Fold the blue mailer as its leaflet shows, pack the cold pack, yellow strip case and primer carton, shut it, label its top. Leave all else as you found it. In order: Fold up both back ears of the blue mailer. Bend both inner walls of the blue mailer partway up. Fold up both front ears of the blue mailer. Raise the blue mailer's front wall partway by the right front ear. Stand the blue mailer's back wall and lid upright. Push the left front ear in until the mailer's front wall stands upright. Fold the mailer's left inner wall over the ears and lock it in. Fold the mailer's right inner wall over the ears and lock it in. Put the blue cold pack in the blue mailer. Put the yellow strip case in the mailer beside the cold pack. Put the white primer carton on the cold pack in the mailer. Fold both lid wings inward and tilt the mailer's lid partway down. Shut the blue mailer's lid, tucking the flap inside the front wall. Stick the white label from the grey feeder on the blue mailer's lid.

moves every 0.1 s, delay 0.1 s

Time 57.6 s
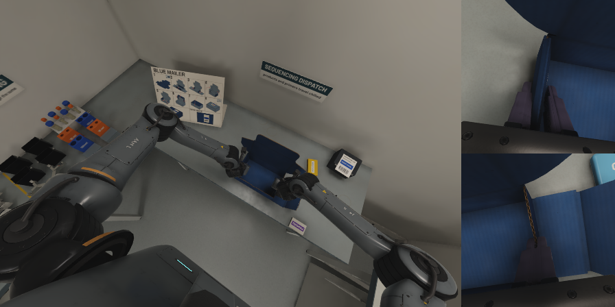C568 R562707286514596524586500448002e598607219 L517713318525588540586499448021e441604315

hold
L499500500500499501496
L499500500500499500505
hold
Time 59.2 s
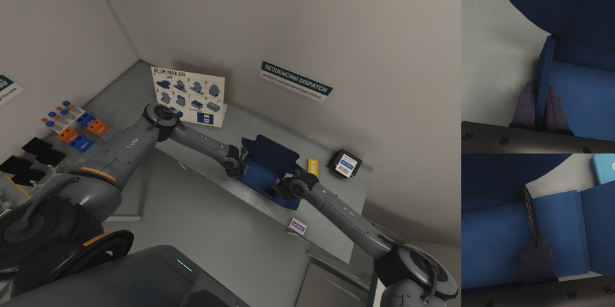C568 R562707286514596524586500448002e598607219 L516713319524588540586500449014e442605315

L500515497
L500517496
L500518496
L500517496501500499505
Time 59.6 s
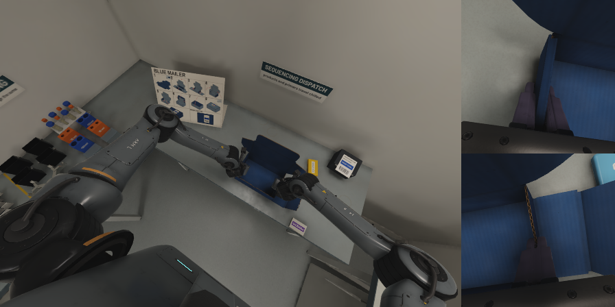C568 R562707286514596524586500449002e598607219 L516715319523589539586500449014e442606314

hold
hold
hold
hold
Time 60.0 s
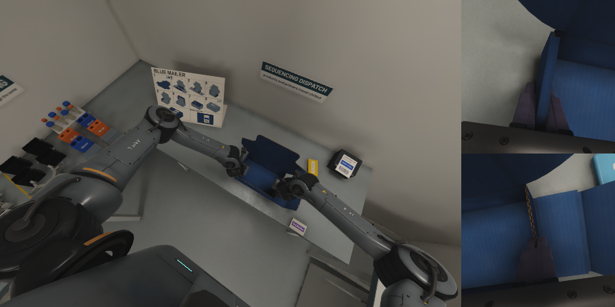C568 R562707286514596524586501449002e598607219 L516715318523590538586500449014e442606314

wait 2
R500500498
hold
R500501498
hold
R501500498500500500540 L501512497
R501500498500500500540 L501508497
R501496497499500501540 L501506498
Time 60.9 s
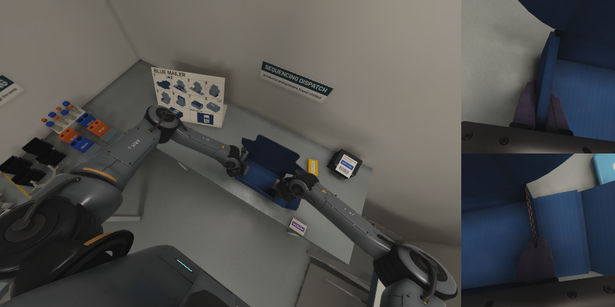C568 R562707286514596524586500448002e598607219 L516715318523590538586500449014e442606314

R502483496497500502540 L501505498
R508473492494500503540 L501505498503500499500
R523475483492500504536
R537486473491500505500
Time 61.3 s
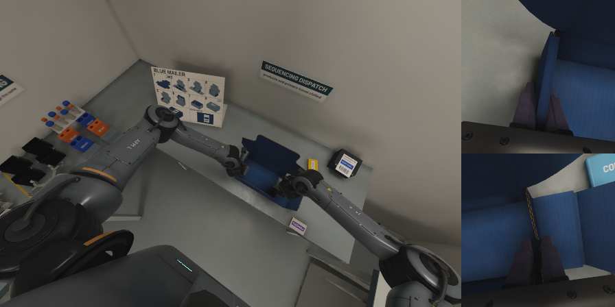C568 R565699284511598519586500448031e602601217 L517715318523590538586500449014e443606314

R545494467491500505500
R547499466492499505500
R547501466492499504500
R544507469493500504500
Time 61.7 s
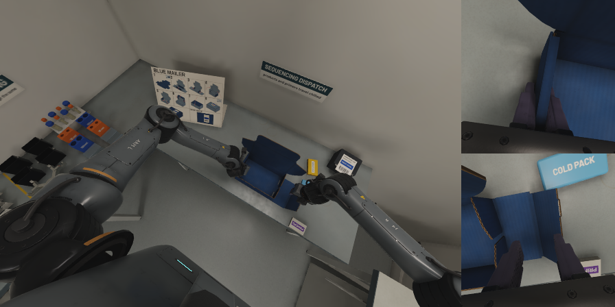C568 R587696268504600504586499449045e611596204 L517715318523590538586500449014e443606314

R533524476495500503500
R520541484497500501500
R503549496 L499505500
R489545506e484521519
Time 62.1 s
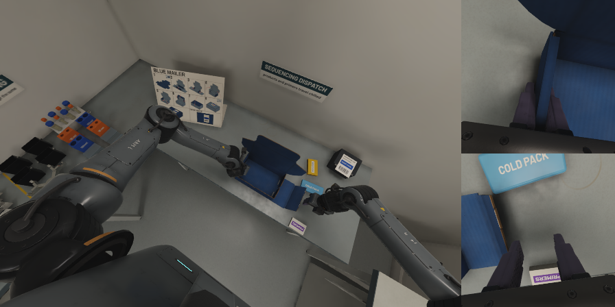C568 R597709261501600499586499449045e610602202 L517715318523590538586500449014e442606314

R479528512
R476511514
R480503511
R485501508
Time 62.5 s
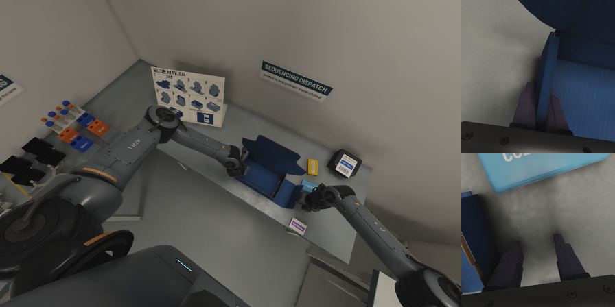C568 R589718266501600499586498449045e604606209 L517715318523590538586500449014e442606314

R487501506
R490500505
R493496503500500501500
R493492503501500503500
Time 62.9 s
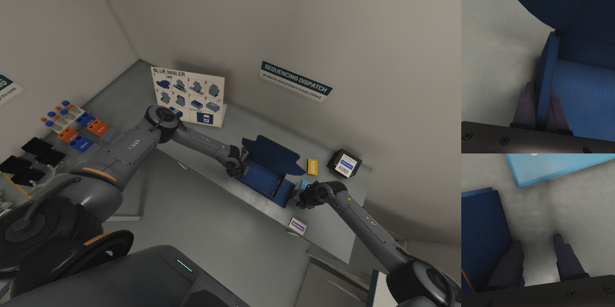C568 R585718268502600499586498449044e603607211 L516715318522590538586500449014e442606315

R493488503503499504500
R494485503504499505500
R494481503508500508500
R493478503512500510500
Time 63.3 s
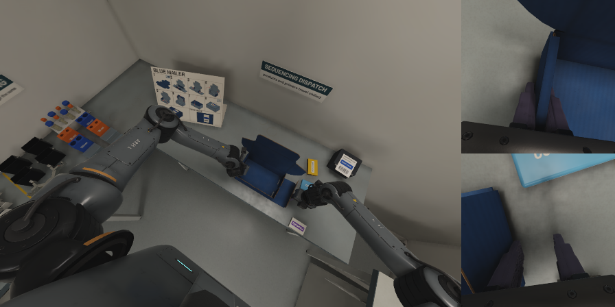C568 R584713269496600503586505449044e608604205 L516715318522590538586500449014e442606314

R490477504514500509500
R488479507515501509500
R485482509515502510500
R483485510514502511500
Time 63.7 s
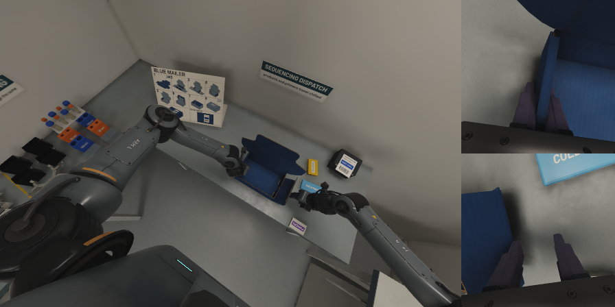C568 R580703271483595524583527451045e613601191 L516715318523590538586499449014e442606315

R480490511513502513500
R478494513512502513500
R476498514511501513500
R473499515510501512500
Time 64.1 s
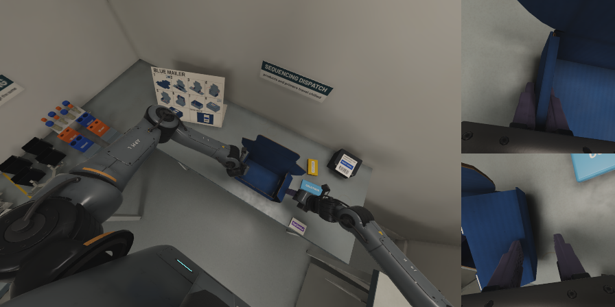C568 R571699277467584542574551456045e613605184 L516715318523590538586500449014e442606315

R472500516508502509500
R474502515506502504500
R482503511501502496500
R490503507496502489500 L500505499503500498500
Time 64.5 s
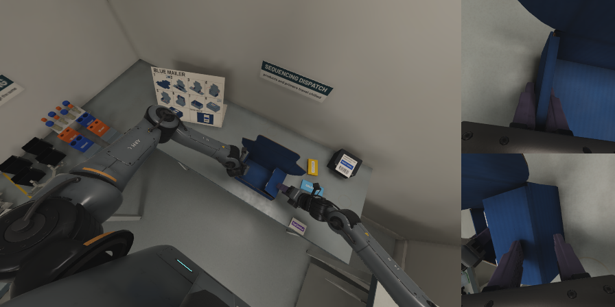C568 R559700284462577551568561460045e610610186 L516715318523590538586500449014e442606315

R496503505494502485500
R498504503494502483500e496498524
R499505502494502483500
R499506503494501484500
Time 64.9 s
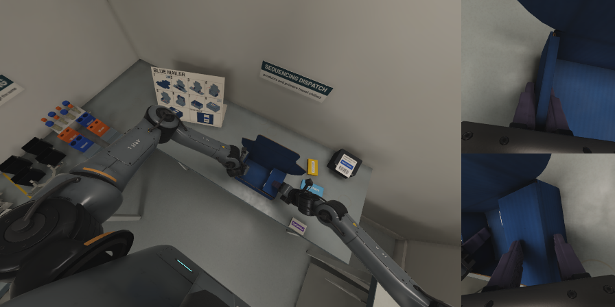C568 R558701286481587546578541454045e608609196 L516715318522590538586500449014e442606314

R500507503494501484500
R501509504495501483500
R502511504496501483500
R503514505497501484500
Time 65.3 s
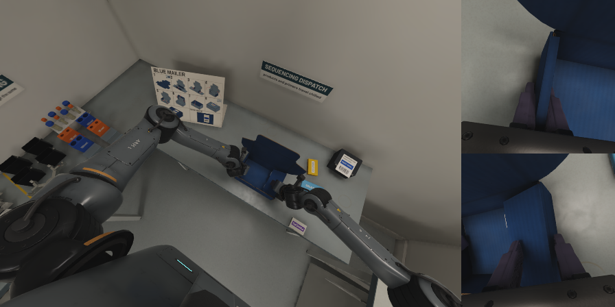C568 R558704287508592537585513450045e602611208 L516715318522590538586500449014e442606314

R505518508501501486500
R506518508503501488496
R506514506503500493500
R507508503
